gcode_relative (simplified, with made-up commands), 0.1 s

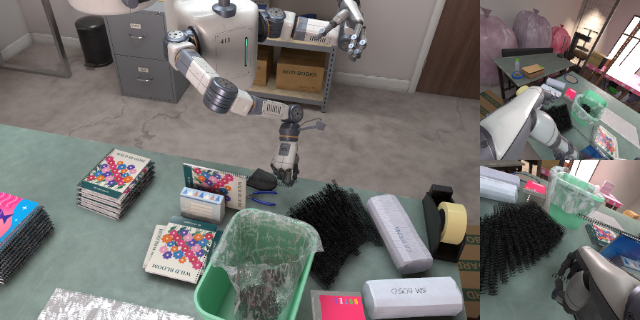R 480 2 55, 23 14 -96, 54 -84 1, 1, tips 18 34 106, 19 56 108, 6 44 67, -10 41 60, -21 40 54. L 433 127 483, 13 -79 -60, -98 -18 3, 96, tips 15 12 123, 21 -106 124, 4 -106 125, -13 -107 122, -28 -104 102. Camera 1192 -614 977, -64 38 -66, 50 86 0

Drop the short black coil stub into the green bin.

T1 G91 G1 X1.0 Y-2.1 Z21.8 A0.3 B-1.1 C-1.0 S0.0
